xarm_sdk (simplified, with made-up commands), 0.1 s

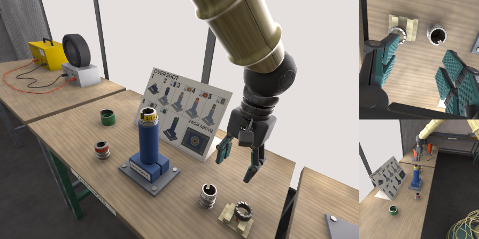R 566 -799 195, -1 1 -100, 51 86 1, 66. Camera 209 -712 520, 83 16 -53, 23 -97 7
arm.set_servo_cartesian([566.0, -798.5, 195.2, 179.7, -0.6, 149.4])
arm.set_gripper_position(500)

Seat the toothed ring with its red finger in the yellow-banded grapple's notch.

arm.set_servo_cartesian([556.2, -831.6, 154.3, 180.1, -0.4, 150.0])
